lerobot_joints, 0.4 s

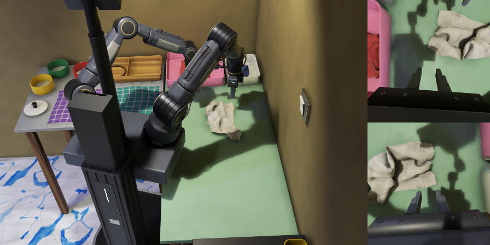R joints 22 38 1 92 -26 49 -99, 470 -372 91, -4 2 -100, 99 10 -4, 33. L joints -36 68 13 71 -30 53 -7, 449 -196 110, 3 -12 -99, -93 -37 1, 33. Torso joints 537. Base. Camera -1072 -673 1368, 69 25 -68, 29 -95 -6
{"right_j1.pos": 21.8, "right_j2.pos": 37.8, "right_j3.pos": 1.2, "right_j4.pos": 92.0, "right_j5.pos": -26.0, "right_j6.pos": 48.6, "right_j7.pos": -99.1, "right_grip.pos": 30, "left_j1.pos": -35.8, "left_j2.pos": 68.2, "left_j3.pos": 13.1, "left_j4.pos": 70.8, "left_j5.pos": -29.6, "left_j6.pos": 52.9, "left_j7.pos": -6.9, "left_grip.pos": 30, "t1.pos": 536.6, "forward.pos": 0.0, "left.pos": 0.0, "turn_left.pos": 0.0}

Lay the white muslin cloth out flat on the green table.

{"right_j1.pos": 21.9, "right_j2.pos": 42.2, "right_j3.pos": 3.9, "right_j4.pos": 87.3, "right_j5.pos": -28.1, "right_j6.pos": 50.7, "right_j7.pos": -107.7, "right_grip.pos": 30, "left_j1.pos": -35.2, "left_j2.pos": 69.7, "left_j3.pos": 14.1, "left_j4.pos": 68.7, "left_j5.pos": -31.0, "left_j6.pos": 54.0, "left_j7.pos": -12.6, "left_grip.pos": 30, "t1.pos": 536.6, "forward.pos": 0.0, "left.pos": 0.0, "turn_left.pos": 0.0}
